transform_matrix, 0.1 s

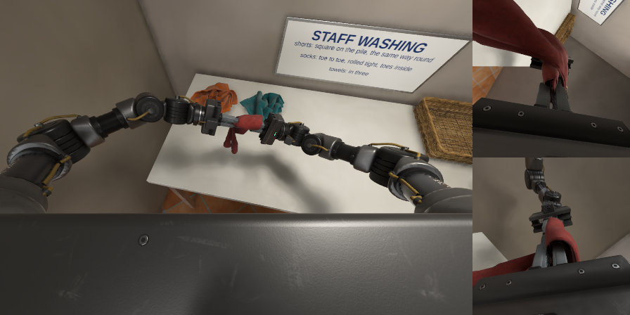R 507 -36 301, 0 95 30, 33 -28 90, 7. L 507 -8 310, 0 -95 -30, 33 -28 90, 6. Base. Head 0 63. Camera 114 0 818, 45 0 -89, 0 -100 0
right matrix: -0.943 0.332 -0.003 0.507 -0.103 -0.284 0.953 -0.036 0.316 0.899 0.302 0.301; gripper: 0.007
left matrix: 0.943 0.334 0.003 0.507 0.103 -0.284 -0.953 -0.008 -0.318 0.899 -0.302 0.310; gripper: 0.006
base: 0.000 0.000 0.000
head: 0.000 1.099

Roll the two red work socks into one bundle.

right matrix: -0.977 0.212 0.001 0.507 -0.084 -0.391 0.916 -0.034 0.194 0.895 0.400 0.299
left matrix: 0.978 0.211 -0.006 0.507 0.079 -0.393 -0.916 -0.007 -0.195 0.895 -0.401 0.310
head: -0.002 1.098
